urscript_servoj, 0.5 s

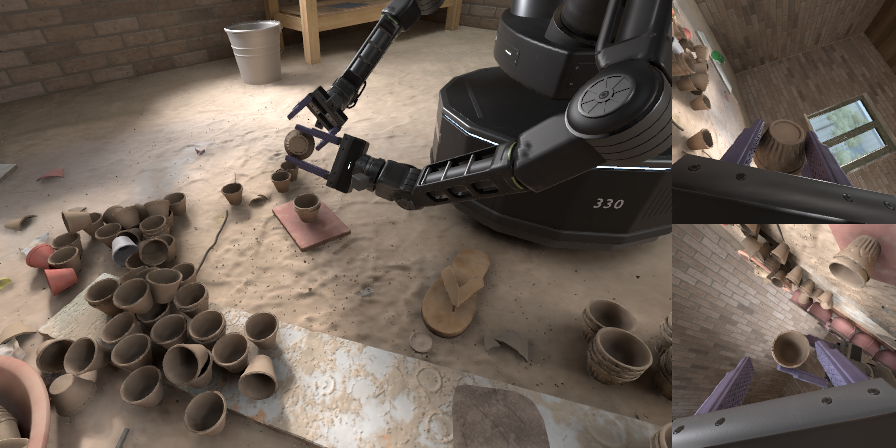R joints 24 102 30 54 47 55 -14, 602 122 214, 20 98 -1, -66 13 -74, 85. L joints 81 103 43 91 77 52 34, 601 223 226, 94 -26 22, -32 -45 83, 56. Torso joints 22. Camera 395 876 554, 15 -76 -63, -99 -16 -5
servoj([0.4163, 1.7770, 0.5266, 0.9424, 0.8283, 0.9640, -0.2496]) # right
rq_move(59) # right
servoj([1.4070, 1.8063, 0.7541, 1.5823, 1.3468, 0.9061, 0.5928]) # left
rq_move(125) # left
set_torso([0.022])

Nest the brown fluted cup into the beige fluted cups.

servoj([0.4163, 1.7790, 0.5270, 0.9397, 0.8282, 0.9665, -0.2499]) # right
servoj([1.3377, 1.8363, 0.7204, 1.5096, 1.2467, 1.0336, 0.7480]) # left
rq_move(134) # left
